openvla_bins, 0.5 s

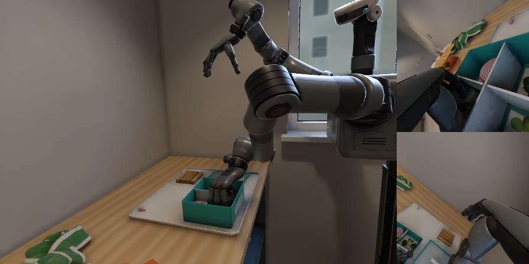R 86 -222 877, 6 98 19, -94 -1 35, 96, tips 17 -13 122, 29 106 123, 6 107 125, -18 107 121. L 77 245 750, 4 100 -7, 77 1 64, 1, tips 17 -33 107, 25 -55 109, 6 -44 68, -13 -41 60. Base. Camera 427, -6 -98 -19

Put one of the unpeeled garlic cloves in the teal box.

128 128 128 128 128 128 255 128 128 128 128 128 128 128 128 128 128 128 128 128 125 127 128 128 128 9 127 133 129 128 123 130 128 128 128 128 128 128 128 128 128
